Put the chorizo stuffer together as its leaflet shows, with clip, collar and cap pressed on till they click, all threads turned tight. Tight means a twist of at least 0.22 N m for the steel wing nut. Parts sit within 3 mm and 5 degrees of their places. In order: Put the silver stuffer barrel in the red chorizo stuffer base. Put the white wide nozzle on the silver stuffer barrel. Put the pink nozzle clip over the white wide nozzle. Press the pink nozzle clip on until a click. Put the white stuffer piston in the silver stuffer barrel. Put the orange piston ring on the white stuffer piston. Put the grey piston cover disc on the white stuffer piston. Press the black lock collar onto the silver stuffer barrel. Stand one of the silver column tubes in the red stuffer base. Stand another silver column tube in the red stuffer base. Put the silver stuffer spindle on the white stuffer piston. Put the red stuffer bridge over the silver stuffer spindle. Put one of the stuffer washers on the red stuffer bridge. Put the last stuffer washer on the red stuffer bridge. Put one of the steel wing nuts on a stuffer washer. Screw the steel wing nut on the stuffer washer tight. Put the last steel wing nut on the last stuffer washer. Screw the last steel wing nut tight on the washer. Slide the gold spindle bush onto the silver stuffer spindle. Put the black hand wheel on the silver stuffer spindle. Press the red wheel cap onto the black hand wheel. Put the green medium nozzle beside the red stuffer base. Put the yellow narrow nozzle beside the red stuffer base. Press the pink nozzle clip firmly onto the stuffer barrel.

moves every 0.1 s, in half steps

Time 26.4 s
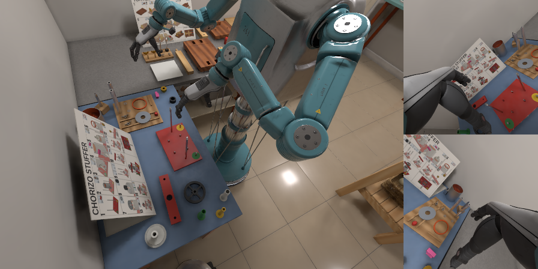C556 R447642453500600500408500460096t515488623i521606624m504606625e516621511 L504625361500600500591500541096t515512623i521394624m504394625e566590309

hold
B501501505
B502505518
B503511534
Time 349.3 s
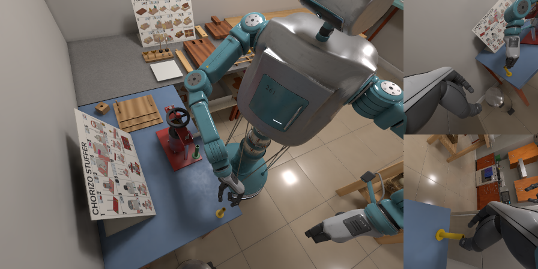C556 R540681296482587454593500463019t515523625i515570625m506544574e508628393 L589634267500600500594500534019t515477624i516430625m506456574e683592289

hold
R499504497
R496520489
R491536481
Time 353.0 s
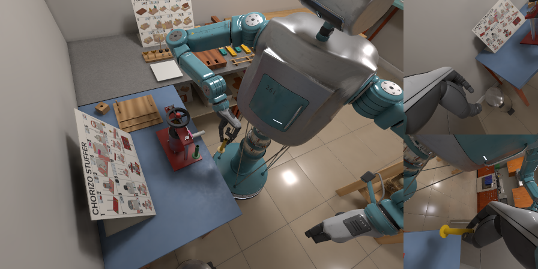C556 R537661354483586452594500467001t516536623i516559625m507545563e486616441 L589634267500600500594500534019t515477624i516430625m506456574e683592289

R444502602
R431502596500498500500
R420502586500496500500
R413502579
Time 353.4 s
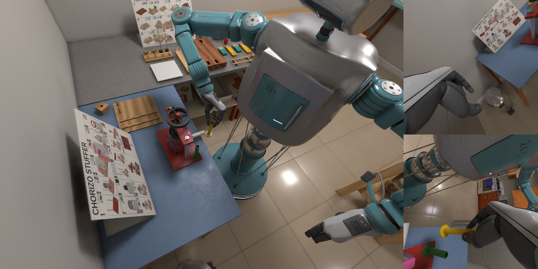C556 R522661374484586452595500469001t516536623i516559625m507545563e489606467 L589634267500600500594500534019t515477624i516430625m506456574e683592289

R406502573
R405502571501498498500
R405502571
R406506569502498501500
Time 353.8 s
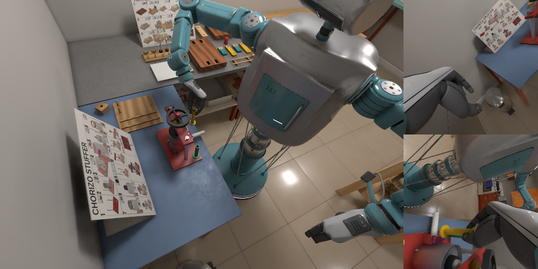C556 R505661387485586452595499470001t516536623i516559625m507545563e496598482 L589634267500600500594500534019t515477624i516430625m506456574e683592289

R407514567501498503500
R427534552
R460562530
R486570511
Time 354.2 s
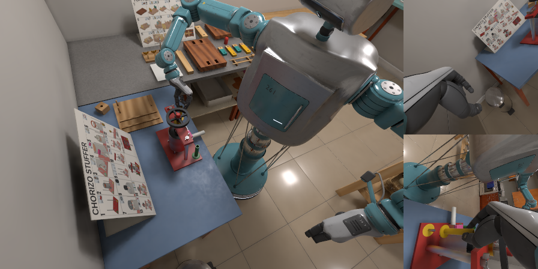C556 R490670398485586452596500471001t516536623i516559625m507545563e498597485 L589634267500600499594500534019t515477624i516430625m506456574e683592289

R497554501
R500532500
R502518501
R500510500500500500500
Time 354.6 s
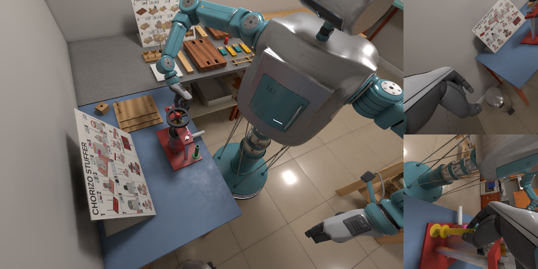C556 R490677398485586452596500471001t516536623i516559625m507545563e497600483 L589634267500600499594500534019t515477624i516430625m506456574e683592289

hold
hold
hold
R501502498t500516495i503481493
R503504497
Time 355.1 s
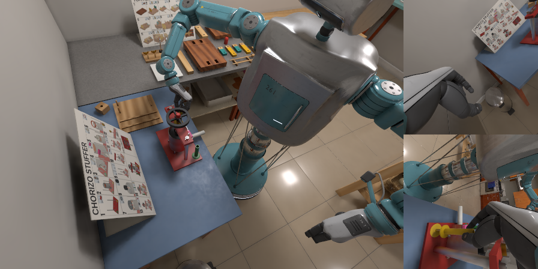C556 R490677398485586452596500471002t516535624i516559625m507545563e497600482 L589634267500600499594500534019t515477624i516430625m506456574e683592289

R503508497
R503508499
R500508500t500516494i503483493
R500506500t500515495i503484494
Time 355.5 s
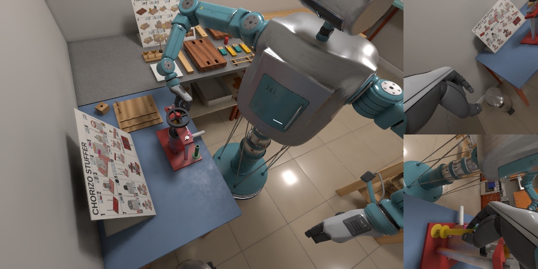C556 R491679398485586452596500471002t515535624i516559625m507545563e496601482 L589634267500600500594500534019t515477624i516430625m506456574e683592289

R500504500t501514495i503485494
R500504500
R500506500
R500506500
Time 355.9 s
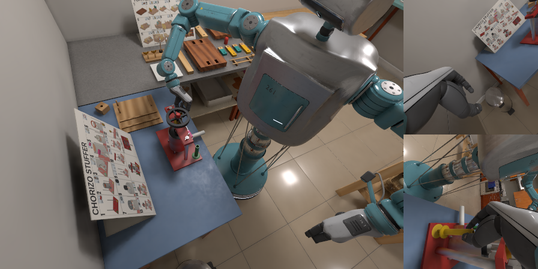C556 R491680398485586452596500471002t515535624i517559625m507545563e496601481 L589634267500600499594500534019t515477624i516430625m506456574e683592289

R500506500
R500508500
R500510500
R500510500
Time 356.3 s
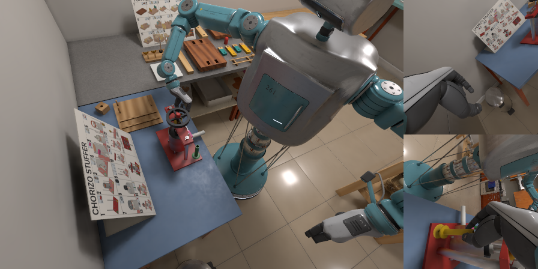C556 R491682398485586452596500471002t515535624i517559625m507545563e496602481 L589634267500600499594500534019t515477624i516430625m506456574e683592289

R500510500t501515495i502484494
R499510502
R499510502
R500510500
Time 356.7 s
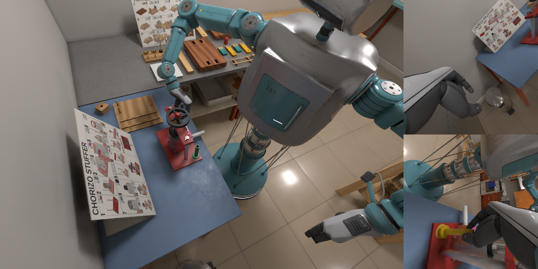C556 R491684398485586452596500471002t515535624i516559625m507545563e496603480 L589634267500600499594500534019t515477624i516430625m506456574e683592289

R500510500
R500510500
R500510500
R500510500
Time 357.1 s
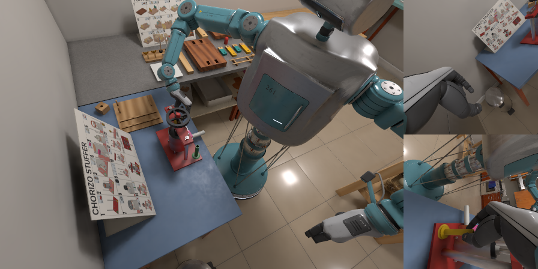C556 R491686398485586452596500471002t515535624i516559625m507545563e495604480 L589634267500600499594500534019t515477624i516430625m506456574e683592289

R500508500
hold
R500502500
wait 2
Rt501511497i501488496
Rt500504499i500496499
Rt500499500i500501500
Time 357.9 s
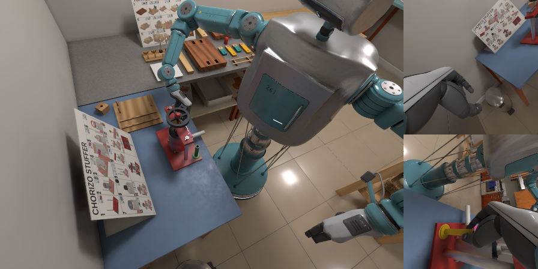C556 R491687398485586452596500471004t515534624i516560625m507545563e495605480 L589634267500600500594500534019t515477624i516430625m506456574e683592289

Rt500499500i500501500
Rt500498500i500501500
Rt500498500i500502500
Rt500494500i500506500m500500502
Rt501492500i500508500
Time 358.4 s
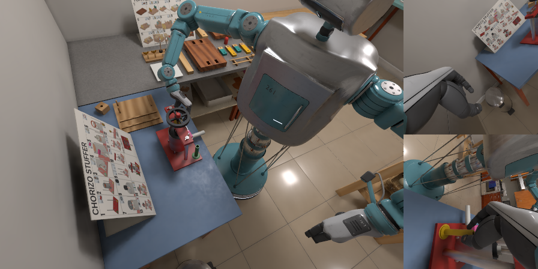C556 R491687398485586452596500471011t515529624i516565625m507545564e495605479 L589634267500600500594500534019t515477624i516430625m506456574e683592289

Rm500499507
Rt500497500m499500506
Rm499500506
Rm500500502
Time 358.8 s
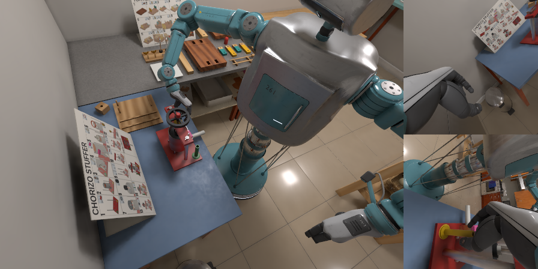C556 R491687398485586452596500471017t515525624i516569625m506544571e495605479 L589634267500600499594500534019t515477624i516430625m506456574e683592289

R499496502m500500502
R504480511m500500502
R511462523m500500502
R530446540m500500502
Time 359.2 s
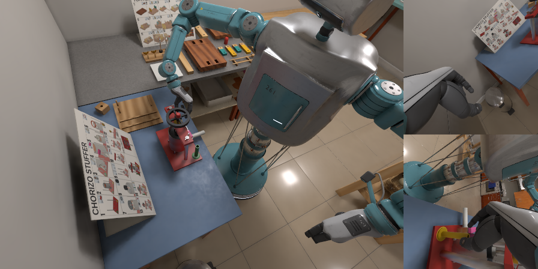C556 R492681401485586452596500471017t515524624i516569625m506544573e497601482 L589634267500600500594500534019t515477624i516430625m506456574e683592289

R549440551
R561448555e545442554 Le499500502
R560458547
R544470534
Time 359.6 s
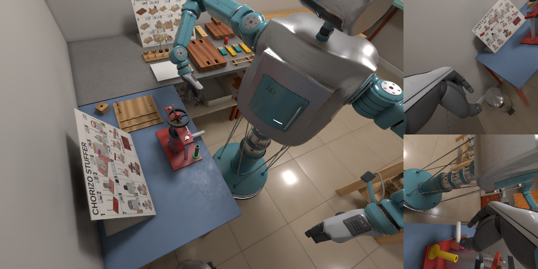C556 R504671411485586452595501470017t515525624i516569625m506544574e506589493 L589634267500600500594500534019t515477624i516430625m506456574e683592289

R529482522
R516492512
R509496509
R505498504
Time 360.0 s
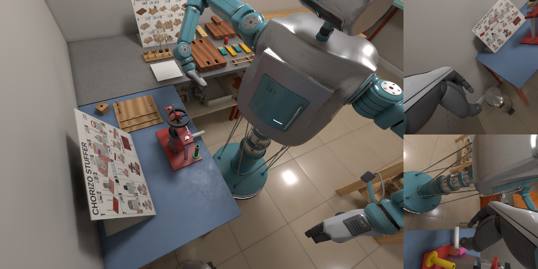C556 R507669414485586452596500470017t515525624i516569625m506544574e509586496 L589634267500600500594500534019t515477624i516430625m506456574e683592289

hold
hold
hold
R495508478500516500500t500494500i499505500
R489516457500532500500t500488500i499511500
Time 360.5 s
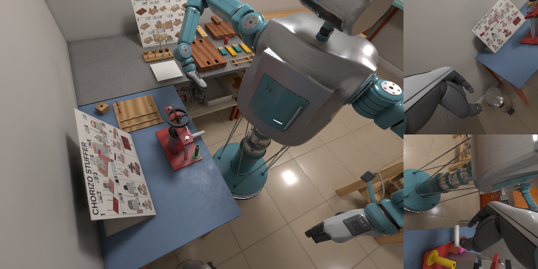C556 R507670411482587453593500464022t515522624i515572626m506544574e509586496 L589634267500600499594500534019t515477624i516430625m506456574e683592289

R487522443500544500500i500511500
R484524440502548501500
R485520442500546500500
R488514450500538500500
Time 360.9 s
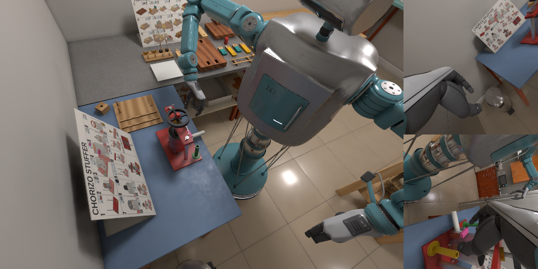C556 R503675400468587462577500436035t515513624i515581625m506544574e503591491 L589634267500600499594500534019t515477624i516430625m506456574e683592289

R493512459500530500500
R493512464498528499500
R492512465498528499500
R490516460500530500500
